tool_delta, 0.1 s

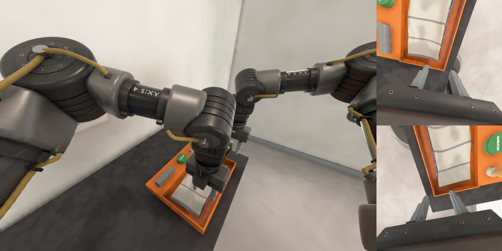R 185 384 413, 0 100 0, -82 0 58, 50. L 50 384 222, 0 100 0, 82 0 -57, 50. Base. Camera 542, 0 54 84, 100 0 0

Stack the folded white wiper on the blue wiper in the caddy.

done
